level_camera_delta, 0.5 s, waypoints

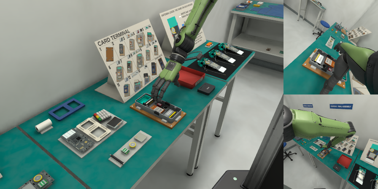R 117 540 782, -4 100 -7, -63 -8 -78, 96, tips 14 -34 109, 22 127 109, 5 127 111, -13 124 109. Base. Camera 1443, 0 57 82, 100 0 0

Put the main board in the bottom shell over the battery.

R503499503500500501500t501497497i500504498m499504498r501507496 B515500500
